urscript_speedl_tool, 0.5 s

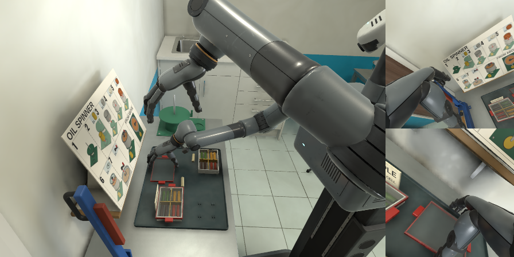R -112 822 827, -2 100 -3, -100 -2 0, 96, tips 17 -16 120, 29 110 122, 6 111 123, -18 110 119. L -35 322 516, 0 100 0, 98 0 18, 96, tips 17 13 122, 29 -106 123, 6 -107 125, -18 -107 121. Camera 859, 2 59 81, 100 -3 0

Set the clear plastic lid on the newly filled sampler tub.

speedl(in_tool([0.002, -0.001, 0.034, 0.00, 0.00, -0.03]), a=5) # right
rq_move(0) # right
set_thumb([0.000, 0.000, 0.000]) # right
set_index([0.000, 0.000, 0.000]) # right
set_middle([0.000, 0.000, 0.000]) # right
set_ring([0.000, 0.000, 0.000]) # right
speedl(in_tool([0.000, 0.000, 0.000, 0.00, 0.00, 0.00]), a=5) # left
rq_move(0) # left
set_thumb([0.000, 0.000, 0.000]) # left
set_index([0.000, 0.000, 0.000]) # left
set_middle([0.000, 0.000, 0.000]) # left
set_ring([0.000, 0.000, 0.000]) # left
